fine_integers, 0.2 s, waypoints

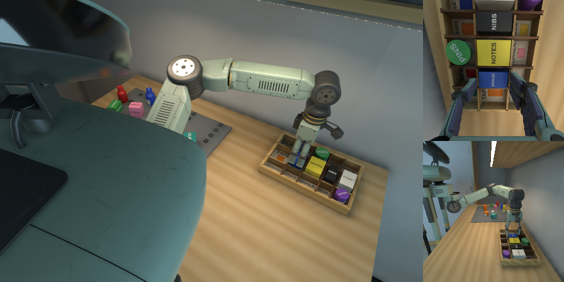R 630 -335 73, 0 0 -100, -97 23 0, 66. Base. Camera 27 -252 677, 66 24 -71, 35 -94 0
62997,-33482,7344,19538,-24565,-3,6551,0,0,0

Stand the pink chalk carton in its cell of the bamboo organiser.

63222,-31076,10144,20383,-23868,-1,5652,-9,-3,0
